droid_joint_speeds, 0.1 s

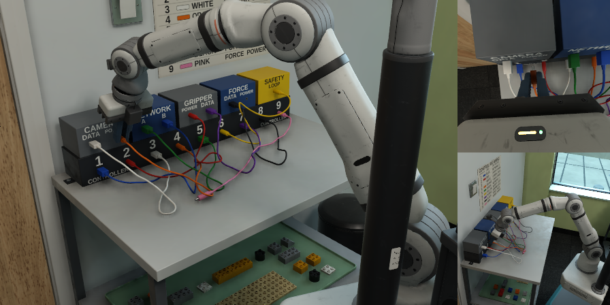R joints -42 28 82 -12 46 27, 582 422 122, 40 16 -90, 37 -93 0, 11. Torso joints 287. Camera -541 491 574, 87 -26 -42, -29 -96 -2

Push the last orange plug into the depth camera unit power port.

[0.02, 0.05, -0.02, 0.01, -0.02, -0.02, 1.00, 0.000]
